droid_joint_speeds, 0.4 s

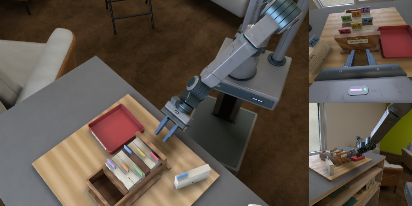R joints -29 29 -50 124 150 22 48, 618 -156 1033, 75 -28 -59, -35 -94 1, 33. Torso joints 536. Base. Camera 1108 52 1997, -52 -25 -82, -44 90 0

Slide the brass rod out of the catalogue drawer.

[0.14, 0.47, 0.09, -0.22, 0.05, 0.23, 0.22, 0.70, 0.000, 0.000, 0.000, 0.000]
